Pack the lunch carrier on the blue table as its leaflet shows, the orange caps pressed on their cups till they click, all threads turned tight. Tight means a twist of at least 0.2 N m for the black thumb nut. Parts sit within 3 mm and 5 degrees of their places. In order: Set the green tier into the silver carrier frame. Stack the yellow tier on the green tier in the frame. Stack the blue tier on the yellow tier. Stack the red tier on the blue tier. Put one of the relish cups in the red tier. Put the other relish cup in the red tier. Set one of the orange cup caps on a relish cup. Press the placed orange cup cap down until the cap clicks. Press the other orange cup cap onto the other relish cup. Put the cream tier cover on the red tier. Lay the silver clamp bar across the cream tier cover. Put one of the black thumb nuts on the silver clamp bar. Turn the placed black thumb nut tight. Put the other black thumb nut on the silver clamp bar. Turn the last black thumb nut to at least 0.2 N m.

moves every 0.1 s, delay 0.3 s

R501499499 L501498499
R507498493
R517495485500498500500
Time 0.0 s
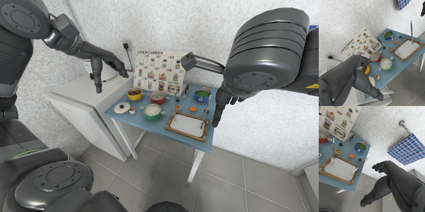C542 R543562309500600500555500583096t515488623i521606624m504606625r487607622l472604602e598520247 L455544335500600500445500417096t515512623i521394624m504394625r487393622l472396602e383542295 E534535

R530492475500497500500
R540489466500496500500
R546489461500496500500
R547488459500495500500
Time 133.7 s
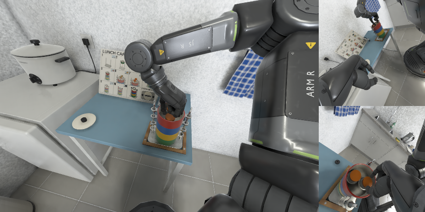C542 R517571319500600500598500479017t515524625i515569626m506543574r490540566l478539559e563499313 L387545253501600500431501428005t515468624i515438626m506457574r490460566l478461559e377539175 E469535

Rt501506499i501494499m500500499r500500499l501500500
Rt499495502i499505502m500500501r500500501l500500501
Rt499497501
Ri499504501
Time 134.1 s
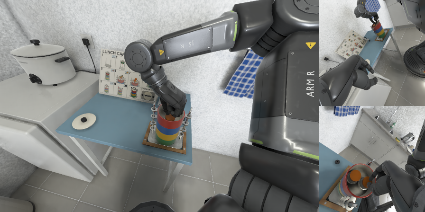C542 R517571319500600500598500479000t516536623i516556624m506543573r490540565l479539558e563499313 L387545253501600500431501428005t515468624i515438626m506457574r490460566l478461559e378539175 E469535

R502502499t500499500
R503505499
R503507499
R502507500
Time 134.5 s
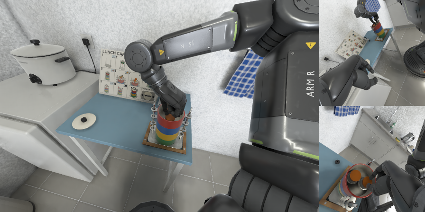C542 R517571319500600500598500479004t515533624i516560625m506544574r490540566l479539559e563499313 L387545253501600500431501428005t515468624i515438626m506457574r490460566l478461559e378539175 E469535

R501508500
R501510500
Ri500502501
hold
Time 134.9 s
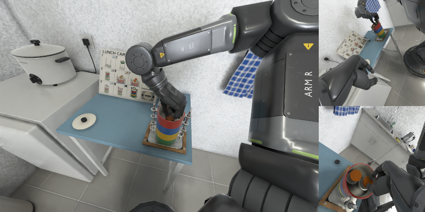C542 R518573320500600501598500479005t515532624i516560625m506544574r490540566l479539559e564500314 L387545253501600500431501428005t515468624i515438626m506457574r490460566l478461559e377539176 E469535

Rt500503500i500499500
Rt501507498i501495498m500500497r500500497l500500498
hold
R501506501t500506499i500496499m500500497r500500497l501500497
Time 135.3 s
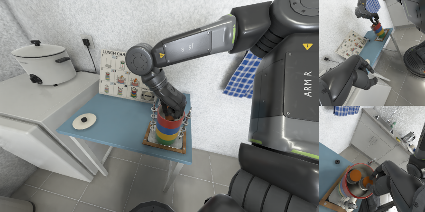C542 R518573320500600501598500479005t515532624i516560625m506544574r490540566l479539559e563500314 L387545254501600500431501428005t515468624i515438626m506457574r490460566l478461559e377539176 E469535

R502498501t501508499i501494499m500500497r500500497
R502490500t501511497i501492498m500500497r500500497l501501498
R502484500t501507498i501494498m500500497r500500497l500500498
R501484499t499493502i498507502m500500502r500501504l500500504
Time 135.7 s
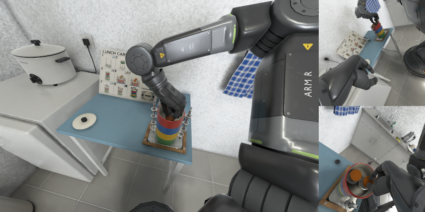C542 R518573320500600501598501479001t515535623i516557624m506544571r490540563l479539557e564500314 L387545253501600500431501428005t515468624i515438626m506457574r490460566l478461559e378539176 E469535

Ri499508502
Rt499493502i499507502
Rm500500502r500500502l500500501
Rm500500502
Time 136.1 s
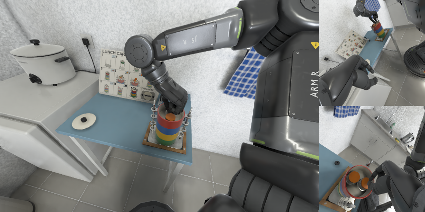C542 R518568319500600500598500479000t515538623i516556624m507544570r490540563l479539557e565499312 L387545253501600500430501428005t515468624i515438626m506457574r490460566l478461559e377539175 E469535

Rm500500502
Rm500500502
R501500500500499500500
hold
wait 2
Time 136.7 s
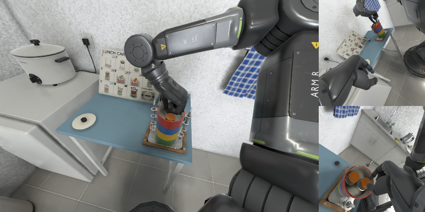C542 R518568319500600500598500479004t515533625i516561625m507544573r490541566l479539560e565499312 L387545253501600500431501428005t515468624i515438626m506457574r490460566l478461559e377539175 E469535

Rt500498500i500503501m500500501
Rt500488502i500515503m499501513
Rt500472502i503529502m498511534
Rt501465500i507536499m497539547
Rt500467496i507529496m500559535
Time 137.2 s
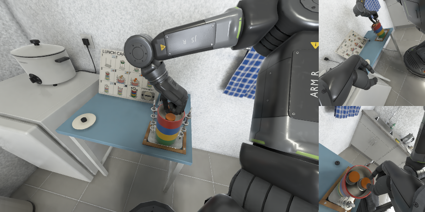C542 R518568319500600500598500480005t515533625i516561626m507544574r490541566l479539560e564499312 L387545253501600500431501428005t515468624i515438626m506457574r490460566l478461559e377539175 E469535

Rt500480496i505516496m502543515
Rm502526501
Rm501511499
Rm500507500
